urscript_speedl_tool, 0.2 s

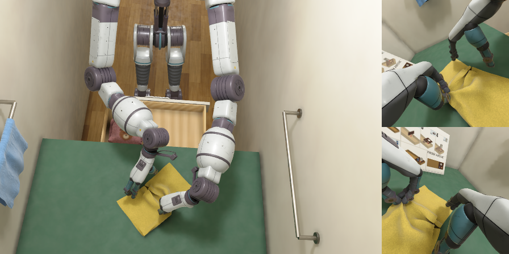R -39 1524 497, 8 99 -8, -66 -1 -75, 119, tips 21 -14 151, 30 129 154, 6 130 155. L 79 1524 398, -2 100 4, 95 0 32, 0, tips 24 -51 151, 31 -70 154, 6 -67 152. Base. Camera 2385, 10 88 46, 99 -11 0

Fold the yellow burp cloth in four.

speedl(in_tool([0.013, 0.009, -0.007, 0.02, -0.01, -0.02]), a=5) # right
rq_move(12) # right
set_thumb([0.001, 0.047, 0.010]) # right
set_index([-0.002, -0.023, 0.008]) # right
set_middle([0.000, -0.014, 0.000]) # right
speedl(in_tool([0.000, 0.000, 0.000, 0.00, 0.00, 0.00]), a=5) # left
rq_move(255) # left
set_thumb([0.000, 0.000, 0.000]) # left
set_index([0.000, 0.000, 0.000]) # left
set_middle([0.000, 0.000, 0.000]) # left
set_base([0.000, 0.000, 0.00])
